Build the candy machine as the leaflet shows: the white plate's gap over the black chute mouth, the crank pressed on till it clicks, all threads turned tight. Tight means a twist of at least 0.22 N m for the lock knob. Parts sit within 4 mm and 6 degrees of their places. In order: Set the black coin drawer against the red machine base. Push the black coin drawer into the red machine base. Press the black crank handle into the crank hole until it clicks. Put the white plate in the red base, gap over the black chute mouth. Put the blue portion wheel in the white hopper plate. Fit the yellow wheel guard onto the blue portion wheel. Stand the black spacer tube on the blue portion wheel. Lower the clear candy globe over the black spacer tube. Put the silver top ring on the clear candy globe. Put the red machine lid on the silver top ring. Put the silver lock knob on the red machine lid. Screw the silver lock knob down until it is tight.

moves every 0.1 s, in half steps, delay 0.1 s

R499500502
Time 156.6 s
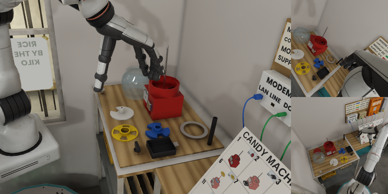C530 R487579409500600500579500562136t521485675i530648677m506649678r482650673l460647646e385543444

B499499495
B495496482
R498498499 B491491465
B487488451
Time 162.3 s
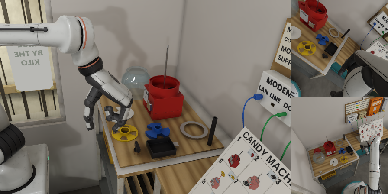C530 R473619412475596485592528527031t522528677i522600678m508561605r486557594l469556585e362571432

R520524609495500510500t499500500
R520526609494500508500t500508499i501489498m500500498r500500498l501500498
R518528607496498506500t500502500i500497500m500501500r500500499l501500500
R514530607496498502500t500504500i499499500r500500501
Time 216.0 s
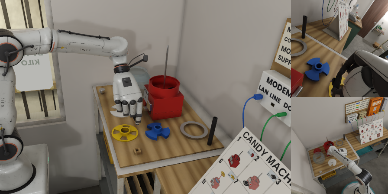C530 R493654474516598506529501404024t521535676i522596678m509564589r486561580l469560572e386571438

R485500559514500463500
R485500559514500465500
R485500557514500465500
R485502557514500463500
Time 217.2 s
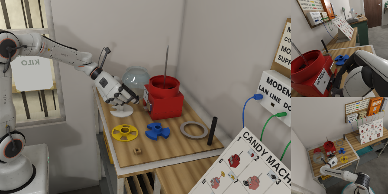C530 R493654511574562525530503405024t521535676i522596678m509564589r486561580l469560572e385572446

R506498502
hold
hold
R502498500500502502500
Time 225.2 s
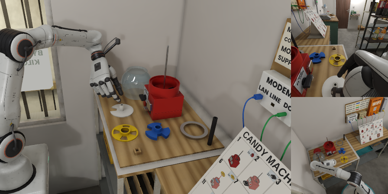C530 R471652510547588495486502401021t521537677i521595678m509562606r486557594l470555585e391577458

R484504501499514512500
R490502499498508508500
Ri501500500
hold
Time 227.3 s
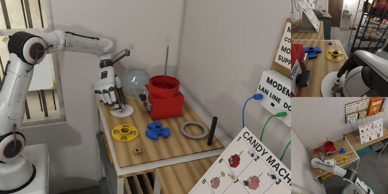C530 R476665508542591491478500402012t521543677i522590679m508562606r486557594l470555585e397580463

Rt501505498i501494498m499500499r500500499l500500499
Rt501509496i501490496m500500496r500500496l501500496
Rt502515495i502485495m501500495
Ri501487496r500500496l501501496
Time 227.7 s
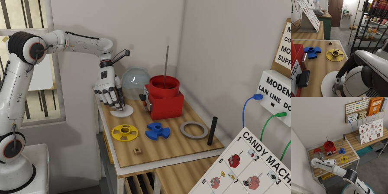C530 R476665508542591491478500402005t521547676i523584678m508563603r486557592l470556583e397580463

Rm501500496r500500496l501501496
Ri501487495m500500496r500500496
Rm500500496r500501496l500501497
Rm500500496r499501496l500501497
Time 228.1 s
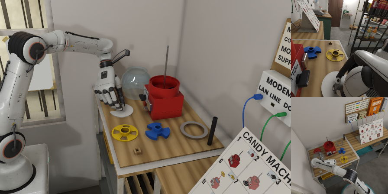C530 R476665508542591491478500402005t521547676i522584678m509563598r486557587l471557578e397580463

Ri502487496m500500496r499501496l500501497
Rm500500496r499501496l500501497
R498494498m500500496r500501497l500501497
R498486498m500500496r500502497e500488502
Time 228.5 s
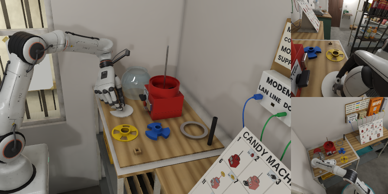C530 R476665508542591491478500402005t521547676i522584678m509563593r486558582l469558574e397580463

R500476498e502476502
R500468498m500501497r499502499l500501499e502468502
R498462496e500464500
R498452498e500460500
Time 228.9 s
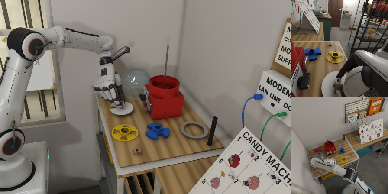C530 R476659508542591491478500402005t521548676i522585678m509564589r486560580l469559572e397574463

R500446498e500458500
R500448498e500458500
R498456496e500460500
R498460498e500462502
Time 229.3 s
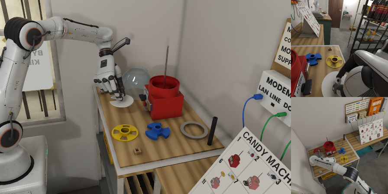C530 R476648508542591491478500402005t521548676i522585678m509564589r485560580l469560572e397565463

R500462498e502462502
R500460498e502462502
R498460496e500460502
R498456498e500458500
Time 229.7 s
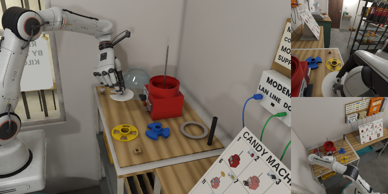C530 R476640508542591491478500402005t521548676i522585678m509564589r485560580l469560572e397556463

R498458498e502460502
R500456498e500460502
R500458496e502460502
R500458496e502460502
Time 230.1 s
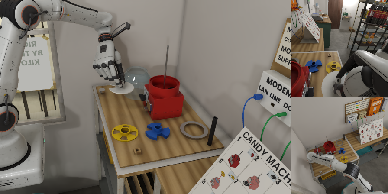C530 R476631508542591491478500402005t521548676i522585678m509564589r485560580l469560572e397547463

R498462498e500462502
R498458498e500462502
R498458498e500460502
R500458498e500460502
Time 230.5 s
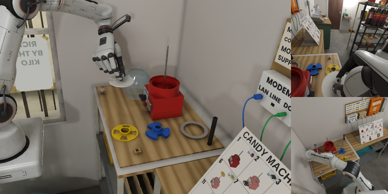C530 R476622508542590491478500402005t521548676i522585678m509564589r485560580l469560572e397538463

R500462496e502460502
R500456496e500458500
R498456498e500458500
R498454498e500458502
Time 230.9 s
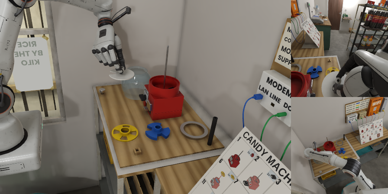C530 R476613508542591491478500402005t521548676i522585678m509564589r485560580l469560572e397529463

R498456498e500458502
R500458496e500460502
R500460496e502460502
R498458496e502460502
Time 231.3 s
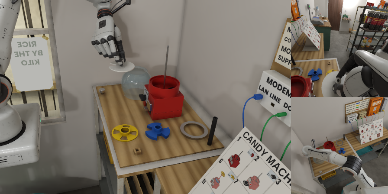C530 R476604508541591491478500402005t521548676i522585678m509564589r485560580l469560572e397520463

R498462498e502462502
R498468498e502464504
R500478498e502472504
R500486498500500500500e502484502
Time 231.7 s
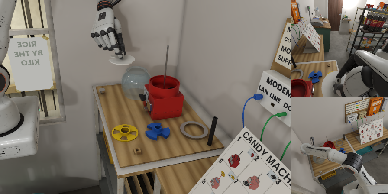C530 R476597508541591491478500402005t521548676i522585678m509564589r485560580l469560572e397512463

hold
Rt501514496r500501499
hold
hold
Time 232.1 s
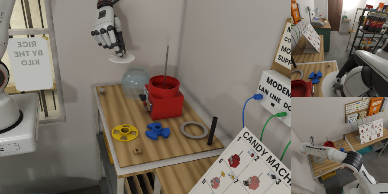C530 R476596508541591491478500402005t520548676i522585678m509564589r485561579l469560572e398512464

R504496494500494500500
R508494492500486500500
R513492487500476500500
R517490485500468500500
